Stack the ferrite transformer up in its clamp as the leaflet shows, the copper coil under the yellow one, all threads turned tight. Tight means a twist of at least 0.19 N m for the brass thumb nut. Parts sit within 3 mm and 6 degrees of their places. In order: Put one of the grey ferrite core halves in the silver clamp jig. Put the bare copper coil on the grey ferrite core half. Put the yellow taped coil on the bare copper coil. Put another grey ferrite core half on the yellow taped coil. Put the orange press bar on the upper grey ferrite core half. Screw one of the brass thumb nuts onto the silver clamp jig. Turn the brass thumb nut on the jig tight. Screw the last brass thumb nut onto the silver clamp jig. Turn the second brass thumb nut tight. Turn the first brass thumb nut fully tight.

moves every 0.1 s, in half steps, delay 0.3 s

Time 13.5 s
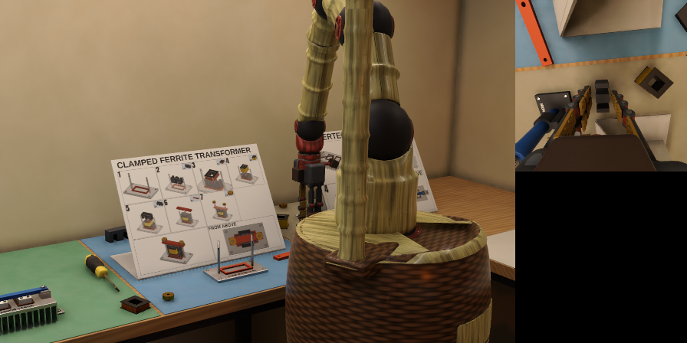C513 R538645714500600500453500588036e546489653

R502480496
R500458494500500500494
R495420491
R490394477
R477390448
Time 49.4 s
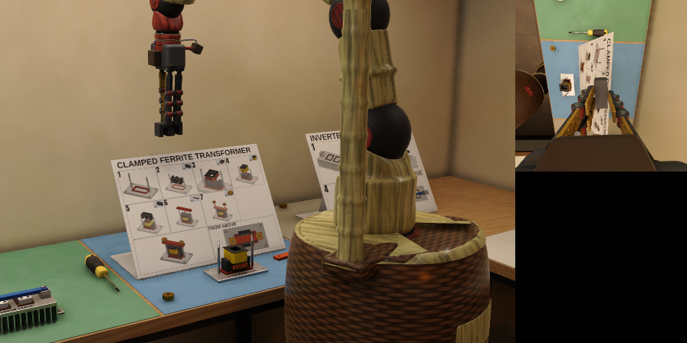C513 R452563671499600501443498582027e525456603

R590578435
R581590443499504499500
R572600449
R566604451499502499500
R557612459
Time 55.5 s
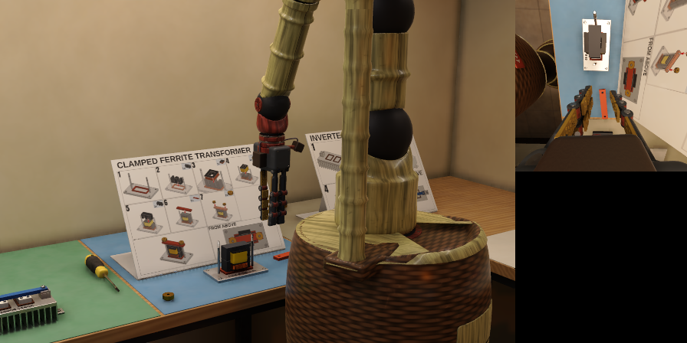C513 R514623665499600499441500580037e539464614

R525550518
R507538505
R500522494
R500506497
hold
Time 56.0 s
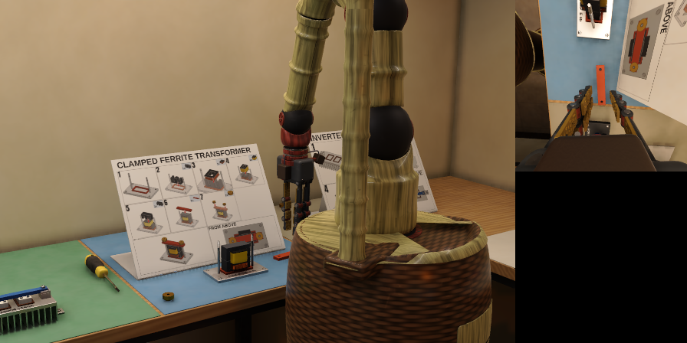C513 R525635674500600499438501578037e540473627

hold
hold
hold
hold
hold
R499498496
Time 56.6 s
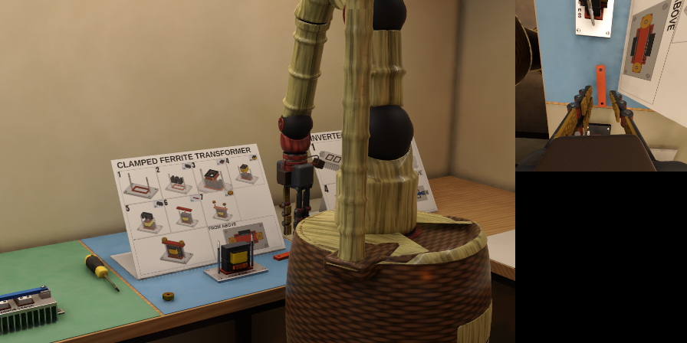C513 R525636674500600500438500578037e540473628

hold
hold
R500496497
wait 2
R500506497
R500520497
R497536497
R497544497
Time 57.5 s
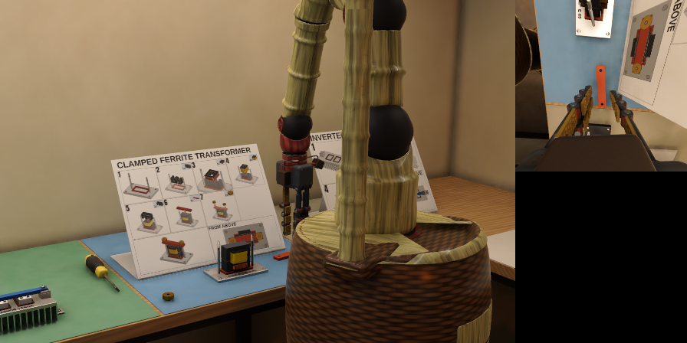C513 R525637674500600500438500578037e540474628

R499542496
R501530499
R501516499
R502504496501500501478
hold
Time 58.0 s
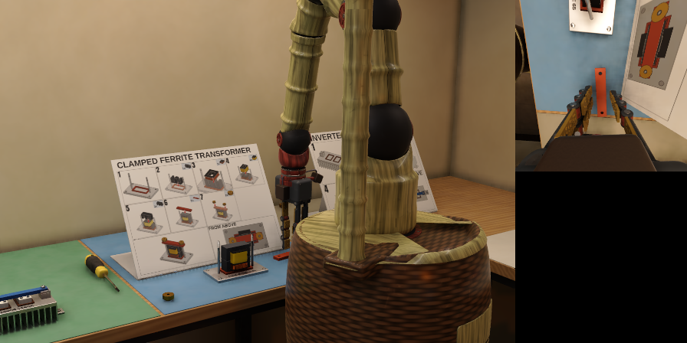C513 R524647674500600499438501578037e537480634

R500498497
hold
hold
hold
hold
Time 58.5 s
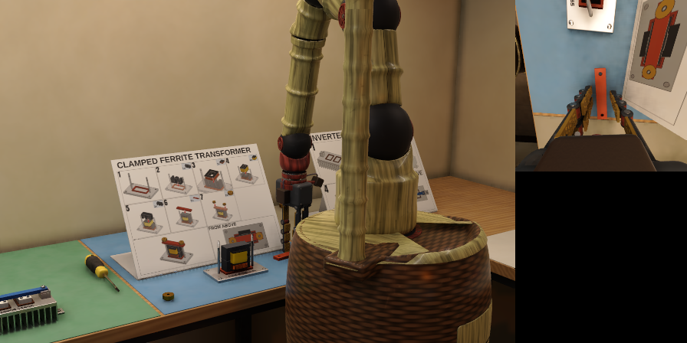C513 R525648673499600500438500578035e537482635

hold
hold
R500498497500500500492
hold
hold
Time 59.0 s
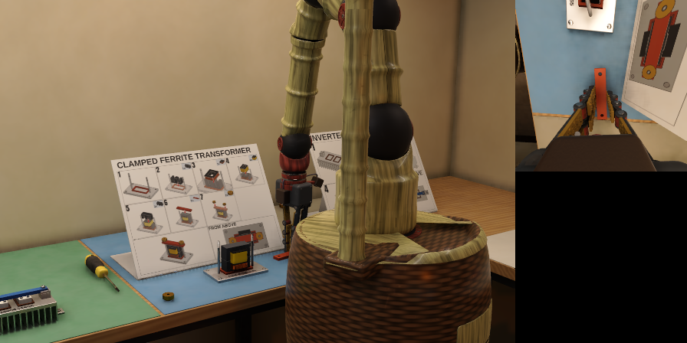C513 R524649673500600500438500578021e537482635

R500480497
R500460497
R495426491
R485400484500502500500
R464390466500506500500
R441402446499510499500
R417426429499510499500
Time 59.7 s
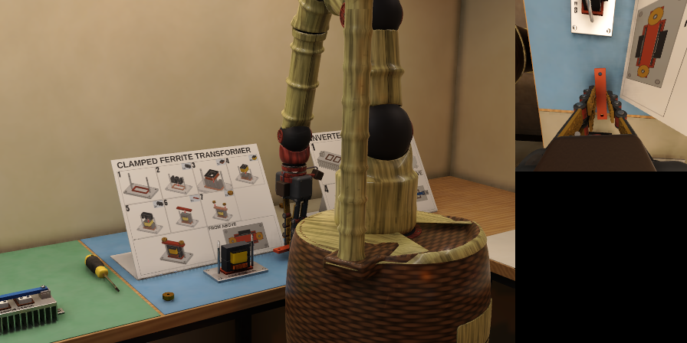C513 R524638673499600500438499578021e539472626

R406448420499510501500
R402468416497512503500
R405480416497510503500
R419496428497506503500
R435512443497504503500
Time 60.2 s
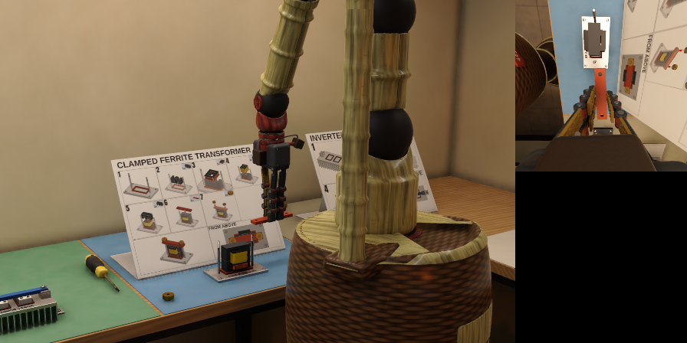C513 R508619659501600501444499583021e536462609

R461528465
R482536484
R497528497
R501512499
R503500500
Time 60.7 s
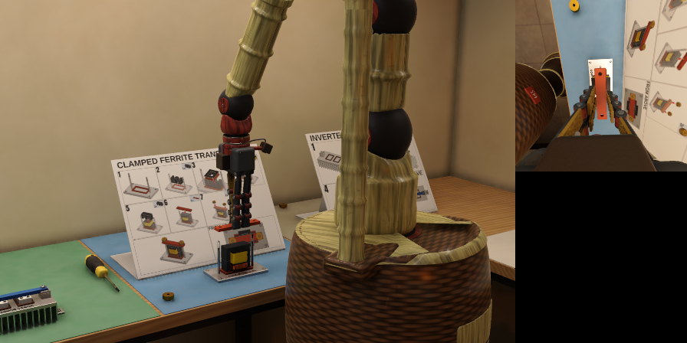C513 R488621643501600500449500586021e527463604

hold
hold
hold
hold
hold
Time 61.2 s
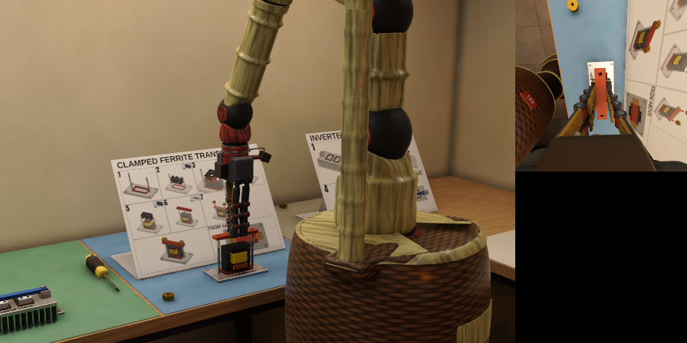C513 R488624643500600500449500586021e526464605

R503498500
R504498502
hold
hold
hold
R501498499
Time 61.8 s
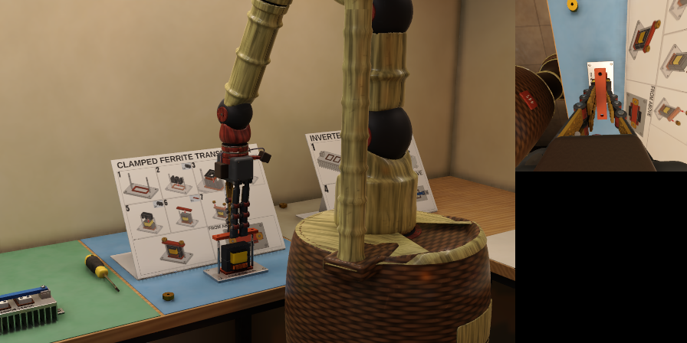C513 R488625643500600500449500586021e526465605

R501500499
R503502500
R503506500
R503508500
R501508499
R501508499
R503508500
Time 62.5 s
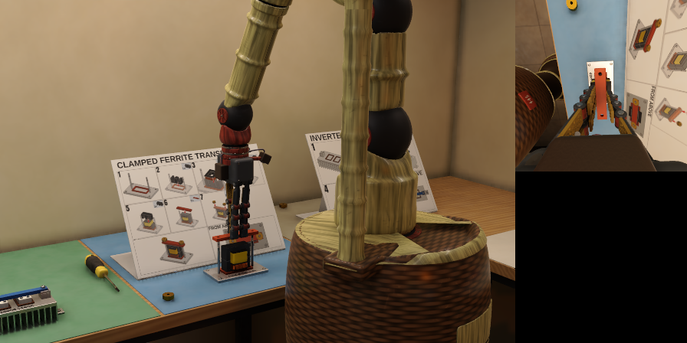C513 R488626643500600500449500586021e525465605

R503508500
R503506500
R501506499
R501508499
R501506499
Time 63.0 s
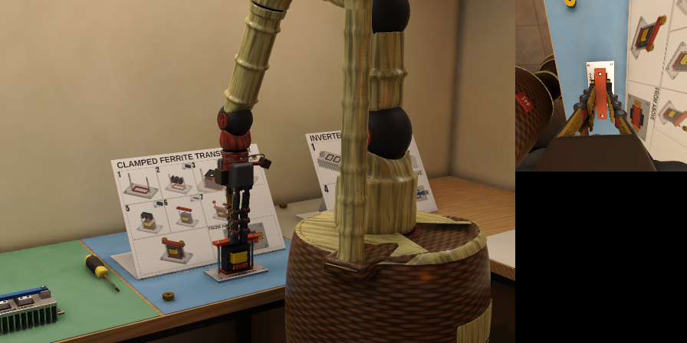C513 R488629643500600500449500586021e523467607

hold
R503502500
R504502502
hold
hold
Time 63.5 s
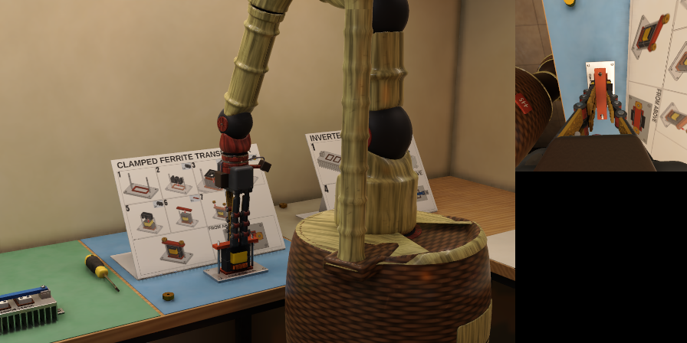C513 R488630643500600500449500586021e522468608

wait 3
R501502501
R500502500
hold
hold
R501502499
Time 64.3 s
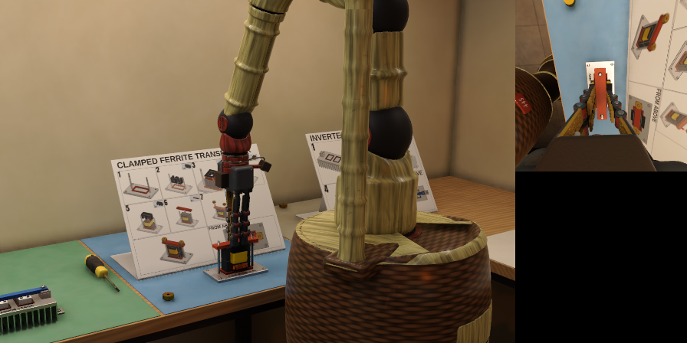C513 R488630643500600499449500586021e522468608

hold
hold
hold
R504504499500500500510
R504504499500500500507
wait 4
R503498497501500501511
